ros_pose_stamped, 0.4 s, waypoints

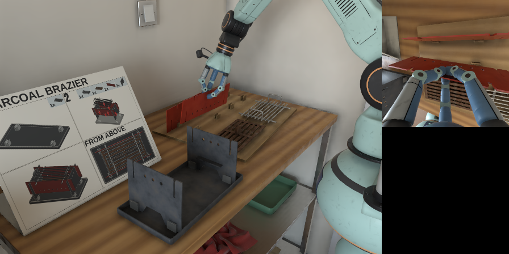R 561 -67 128, 20 32 -93, -40 -84 -37, 0, tips 0 -6 145, 4 3 146, -9 5 146. Base. Camera -95 831 525, 57 -70 -43, -77 -63 1
pose: {position: {x: 0.5610, y: -0.0670, z: 0.1280}, orientation: {x: -0.956, y: 0.221, z: -0.063, w: 0.180}}
gripper: {position: 0.0000}
thumb: {thumb_x: 0.0000, thumb_y: -0.0057, thumb_z: 0.1454}
index: {index_x: 0.0042, index_y: 0.0031, index_z: 0.1463}
middle: {middle_x: -0.0092, middle_y: 0.0053, middle_z: 0.1462}
base: {forward: 0.0000, left: 0.0000, turn_left: 0.000}

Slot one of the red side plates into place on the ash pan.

pose: {position: {x: 0.5610, y: -0.0670, z: 0.1320}, orientation: {x: -0.957, y: 0.220, z: -0.062, w: 0.179}}
gripper: {position: 0.0309}
thumb: {thumb_x: 0.0000, thumb_y: 0.0165, thumb_z: 0.1297}
index: {index_x: -0.0247, index_y: -0.0149, index_z: 0.1190}
middle: {middle_x: 0.0207, middle_y: -0.0119, middle_z: 0.1207}
base: {forward: -0.0002, left: -0.0002, turn_left: 0.000}
